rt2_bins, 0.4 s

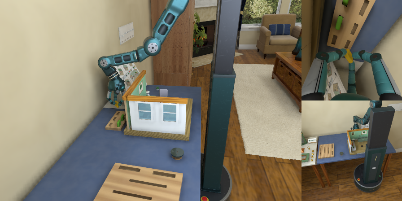R 463 135 91, 18 -5 -98, 98 -8 18, 25, tips 0 -24 152, 9 5 147, -24 14 152. Base. Camera -2 1139 631, 22 -87 -44, -97 -22 -5

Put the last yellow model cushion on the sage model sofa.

0 151 125 145 113 113 225 237 128 128 128 128 128 128 128 128 128 128 128 128
